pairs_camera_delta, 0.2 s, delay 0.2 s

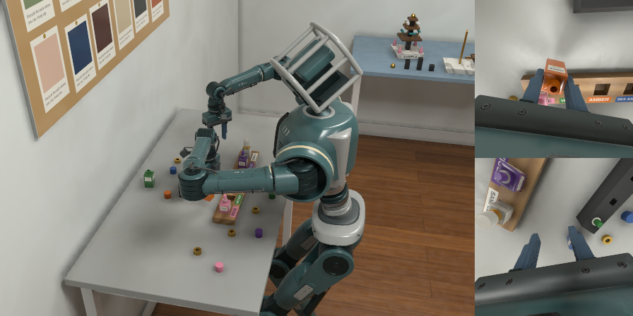R -79 -81 2137, 2 85 53, -84 30 -45, 48. L -107 106 1906, 0 85 53, 47 -47 75, 34. Base. Camera 1208, 0 -84 -54

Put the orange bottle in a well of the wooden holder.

R: position x=-75 y=+3 z=+46 rotation rx=+0.6 ry=+28.0 rz=+18.4 | L: position x=+74 y=-48 z=+62 rotation rx=+0.2 ry=-10.0 rz=-6.8 grip=-33 | base forward=+0 left=+0 turn_left=+0.0
